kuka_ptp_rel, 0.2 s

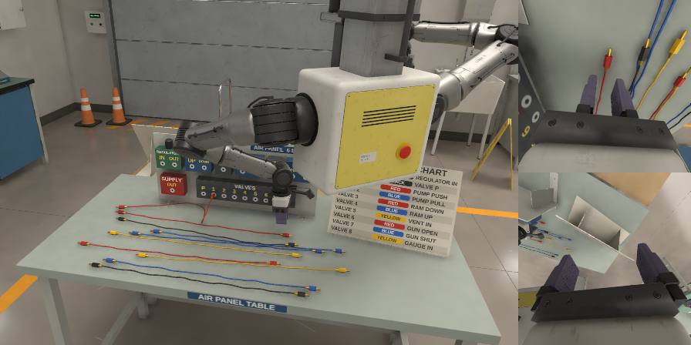R joints 8 114 8 127 119 -88 37, 326 -402 525, 0 0 -100, 0 -100 0, 94. L joints 69 22 -120 116 54 -64 -20, 297 49 74, -4 -6 -100, -81 59 0, 26. Torso joints 523. Base. Camera -764 652 828, 82 -39 -43, -42 -91 3

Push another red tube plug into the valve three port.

L: PTP_REL {A1 -1.24, A2 -0.03, A3 -0.53, A4 -1.54, A5 -1.08, A6 0.94, A7 -0.52}
